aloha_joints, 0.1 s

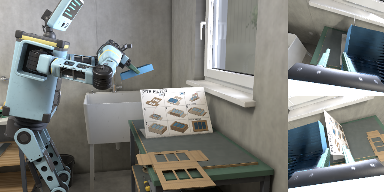R joints 87 24 -59 113 35 -105 -115, 545 -94 1155, 74 -1 -68, 0 -100 1, 38. L joints 93 26 -66 114 -141 101 71, 543 92 1152, 75 0 -67, 0 -100 0, 38. Torso joints 490. Base. Camera 301 -1686 1294, 17 97 -17, 98 -18 -1
[1.616, 0.459, -1.158, 1.990, -2.468, 1.755, 1.240, 0.35, 1.524, 0.414, -1.035, 1.979, 0.609, -1.825, -2.001, 0.35, 0.490, 0.000, 0.000, 0.000]

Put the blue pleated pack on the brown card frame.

[1.616, 0.452, -1.158, 1.990, -2.466, 1.747, 1.238, 0.36, 1.524, 0.407, -1.036, 1.977, 0.608, -1.821, -1.997, 0.36, 0.490, 0.001, -0.007, 0.000]
